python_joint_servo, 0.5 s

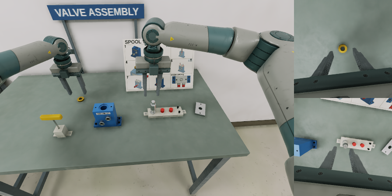R joints 96 25 -87 99 -85 94 -104, 598 -76 152, 1 1 -100, -3 -100 -1, 44. L joints 89 36 -91 67 -90 88 -150, 746 315 62, 0 0 -100, -2 -100 0, 68. Torso joints 679. Camera 139 -8 559, 72 -7 -69, -10 -99 0
right.servo_j([1.668, 0.440, -1.521, 1.734, -1.478, 1.634, -1.816])
right.gripper.move(0.044)
left.servo_j([1.554, 0.624, -1.596, 1.174, -1.573, 1.528, -2.616])
left.gripper.move(0.068)
torso.move(0.679)

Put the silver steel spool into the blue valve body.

right.servo_j([1.644, 0.461, -1.534, 1.742, -1.501, 1.623, -1.833])
